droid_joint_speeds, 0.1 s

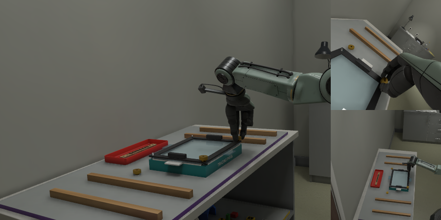R joints 32 19 84 -35 -91 70, 497 -400 79, 1 0 -100, -28 -96 -1, 16, tips 19 39 148, 31 73 150, 8 75 149, -14 52 67. Torso joints 709. Base. Camera 451 879 370, 22 -96 -15, -97 -22 -6

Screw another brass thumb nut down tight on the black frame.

[-0.07, 0.57, -0.91, -0.09, -0.71, 1.40, 0.99, 0.000, 0.000, 0.000, 0.000, 0.000, 0.000, 0.000, 0.000, 0.000, 0.000, 0.000, 0.000, 0.000, 0.000, 0.000, 0.00]
